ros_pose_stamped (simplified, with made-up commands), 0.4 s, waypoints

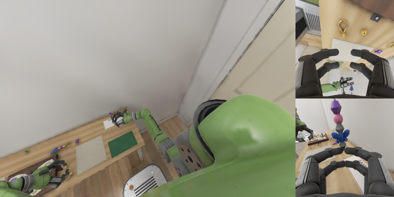R 549 10 111, 40 90 -16, 90 -42 -10, 3, tips 18 -11 131, 18 7 131, -18 6 130, -18 -6 130. L 391 354 80, 14 -50 -86, 97 26 1, 26, tips 18 21 131, 18 -21 130, -18 -21 131, -18 21 131. Base. Camera 100 -38 800, 56 -32 -76, -50 -87 0
right_pose: {position: {x: 0.5488, y: 0.0104, z: 0.1111}, orientation: {x: -0.661, y: -0.381, z: -0.523, w: 0.380}}
right_gripper: {position: 0.0028}
right_thumb: {thumb_x: 0.0184, thumb_y: -0.0115, thumb_z: 0.1313}
right_index: {index_x: 0.0184, index_y: 0.0073, index_z: 0.1307}
right_middle: {middle_x: -0.0184, middle_y: 0.0058, middle_z: 0.1298}
right_ring: {ring_x: -0.0184, ring_y: -0.0057, ring_z: 0.1299}
left_pose: {position: {x: 0.3914, y: 0.3536, z: 0.0800}, orientation: {x: 0.587, y: 0.763, z: -0.160, w: 0.216}}
left_gripper: {position: 0.0257}
left_thumb: {thumb_x: 0.0184, thumb_y: 0.0208, thumb_z: 0.1309}
left_index: {index_x: 0.0184, index_y: -0.0209, index_z: 0.1304}
left_middle: {middle_x: -0.0184, middle_y: -0.0207, middle_z: 0.1311}
left_ring: {ring_x: -0.0184, ring_y: 0.0211, ring_z: 0.1311}
base: {forward: 0.0000, left: 0.0000, turn_left: 0.000}

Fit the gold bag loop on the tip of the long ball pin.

right_pose: {position: {x: 0.5487, y: 0.0106, z: 0.1112}, orientation: {x: -0.660, y: -0.381, z: -0.523, w: 0.380}}
right_gripper: {position: 0.0000}
right_thumb: {thumb_x: 0.0184, thumb_y: -0.0026, thumb_z: 0.1256}
right_index: {index_x: 0.0174, index_y: -0.0057, index_z: 0.1218}
right_middle: {middle_x: -0.0184, middle_y: -0.0051, middle_z: 0.1234}
right_ring: {ring_x: -0.0184, ring_y: 0.0062, ring_z: 0.1227}
left_pose: {position: {x: 0.3815, y: 0.3660, z: 0.0567}, orientation: {x: 0.580, y: 0.768, z: -0.164, w: 0.215}}
left_gripper: {position: 0.0258}
left_thumb: {thumb_x: 0.0184, thumb_y: 0.0207, thumb_z: 0.1309}
left_index: {index_x: 0.0184, index_y: -0.0210, index_z: 0.1303}
left_middle: {middle_x: -0.0184, middle_y: -0.0208, middle_z: 0.1311}
left_ring: {ring_x: -0.0184, ring_y: 0.0212, ring_z: 0.1311}
base: {forward: 0.0001, left: 0.0002, turn_left: 0.000}
